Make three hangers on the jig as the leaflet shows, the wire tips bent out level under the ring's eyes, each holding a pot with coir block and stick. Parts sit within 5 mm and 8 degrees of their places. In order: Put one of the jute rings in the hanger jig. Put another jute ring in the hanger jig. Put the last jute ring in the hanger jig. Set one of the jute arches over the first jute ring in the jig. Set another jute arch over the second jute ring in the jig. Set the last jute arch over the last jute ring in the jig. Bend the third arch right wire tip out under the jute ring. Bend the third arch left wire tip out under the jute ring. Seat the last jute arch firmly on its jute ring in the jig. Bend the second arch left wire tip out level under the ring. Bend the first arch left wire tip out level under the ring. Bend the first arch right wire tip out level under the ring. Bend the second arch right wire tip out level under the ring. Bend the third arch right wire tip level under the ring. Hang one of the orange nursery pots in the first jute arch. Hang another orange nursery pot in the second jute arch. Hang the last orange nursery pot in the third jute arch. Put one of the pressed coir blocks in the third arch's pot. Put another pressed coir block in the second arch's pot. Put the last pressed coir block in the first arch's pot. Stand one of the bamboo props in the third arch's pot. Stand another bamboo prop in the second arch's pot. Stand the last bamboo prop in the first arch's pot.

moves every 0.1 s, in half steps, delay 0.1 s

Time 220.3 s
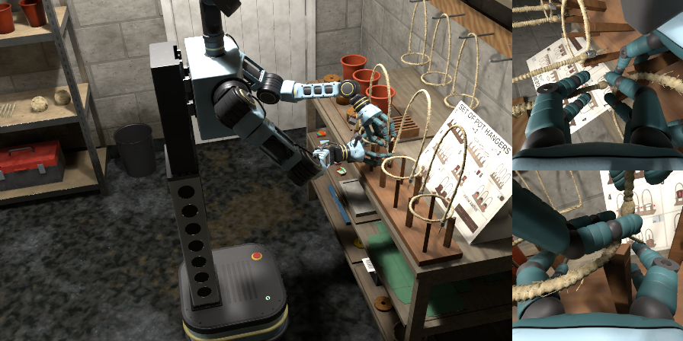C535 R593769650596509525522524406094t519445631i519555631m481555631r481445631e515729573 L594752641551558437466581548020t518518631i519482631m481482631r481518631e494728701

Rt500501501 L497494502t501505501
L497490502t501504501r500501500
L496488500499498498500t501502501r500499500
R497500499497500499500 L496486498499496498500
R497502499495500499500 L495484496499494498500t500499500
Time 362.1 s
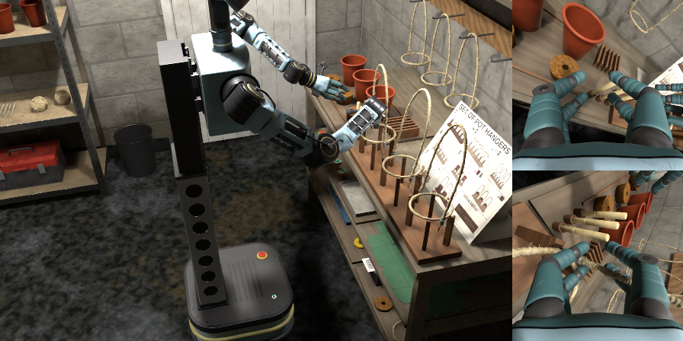C535 R588751680513559580509419558020t518482631i519518631m481517631r481480631e529720579 L566747720584555506540447425030t519523631i519477631m481477631r481523631e467686761

L541376483437458528500
Rr500502500 L543374467437456528500
L544374460440456528500
L545374455440456528500e574450475
L544374453442456527500
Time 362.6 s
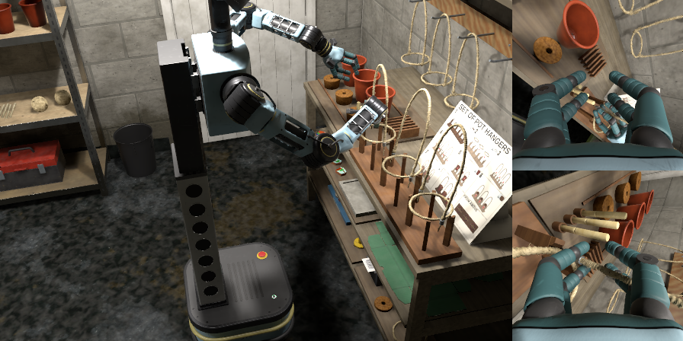C535 R588751680513559580510419558020t518482631i519518631m481517631r481482632e529720579 L575722717570571501568433470030t519523631i519477631m481477631r481523631e472677760

L545376446442458532500
L543380435441464534500
L540392418441474542500
L535408403443486545500
L528426386445500549500
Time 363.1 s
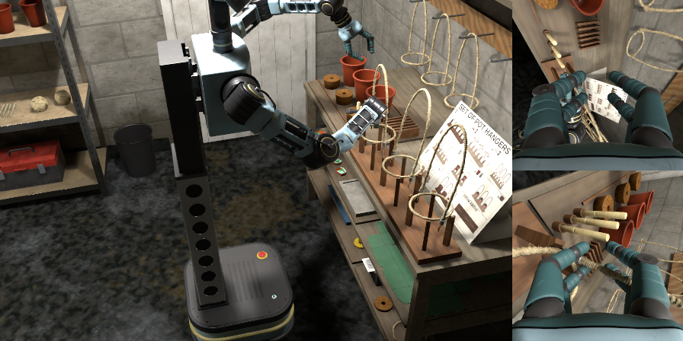C535 R588751680513559580509419558020t518482631i519518631m481517631r481482631e529720579 L584699705552584486585450515030t519523631i519477631m481477631r481523631e489667752

L525442376448510549500
L519456378451516547500e589490403
L516468386455518543500e581494401
L511476405462518534500
L507482426471514526500
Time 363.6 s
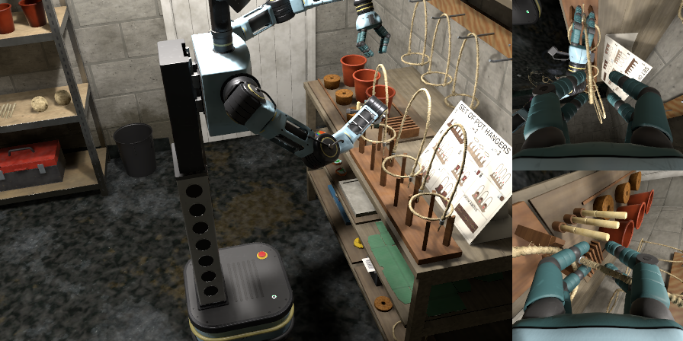C535 R588751680513559580510419558020t518482631i519518631m481517631r481482631e529720579 L589688679517586451598491518030t519523631i519477631m481477631r481523631e510663731

L502488452482510517500
L499494475
L498498489495502503500
hold
hold
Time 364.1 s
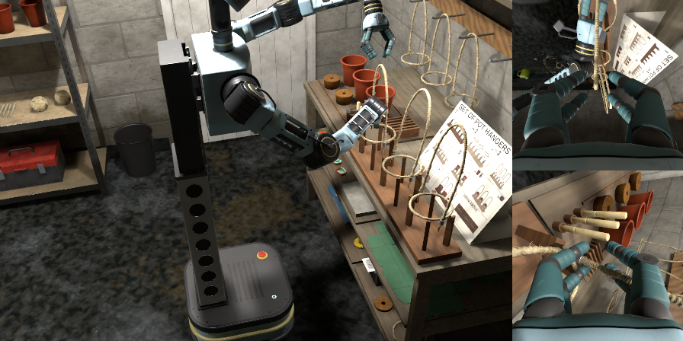C535 R588751680513559580510419558020t518482631i519518631m481517631r481482631e529720579 L589687672508582443599500514030t519523631i519477631m481477631r481523631e514663724

hold
L496510493i500501500m500501500r500498500
L496522486501500497500t500494498i500510497m500510497r500490497
L495528480501502497500t500496500i500505500m500505500r500495500
L495528480t500496500i500504500m500504500r500496500
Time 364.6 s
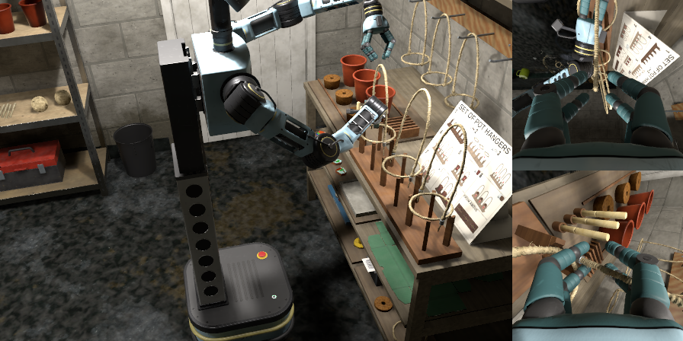C535 R588751680513559580510419558020t518482631i519518631m481517631r481482631e529720579 L589689671508582443599499514021t519519630i519482630m481483630r481517630e514665725

L496524481t500498501i500502501m500501501r500499501
L497522483t500496499i500506498m500507498r500493498
L498520485t500488495i500519492m500519492r500481492
L498518485t500496501i500504501m500504501r500496501
L498512489m500499502r500500502
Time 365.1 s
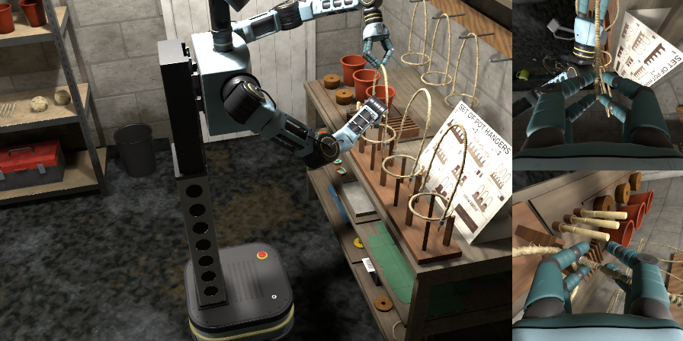C535 R588751680513559580510419558020t518482631i519518631m481517631r481482631e529720579 L589694668508582443599499513000t519510628i519493627m481494627r481506628e514667725

Lt500504502i500495503r500505503
Lt500499499i500503499m500503499r500498499
hold
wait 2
R499502498
R501504497
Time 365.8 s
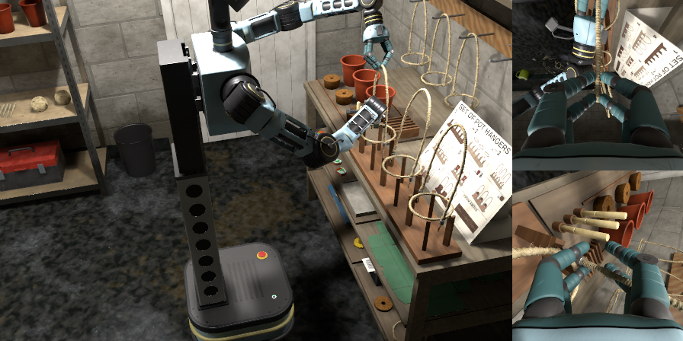C535 R588751680513559580509419558020t518482631i519518631m481518631r481482631e529720579 L589695667508582443599499513005t519511630i519491630m481491629r481509629e515668724

R501506497r500500499 L498500497
R499506498 L498498497
R499506498r500499500 L498496497
R499508498t500499501r500498500 L498494497
R497510499 L498492497
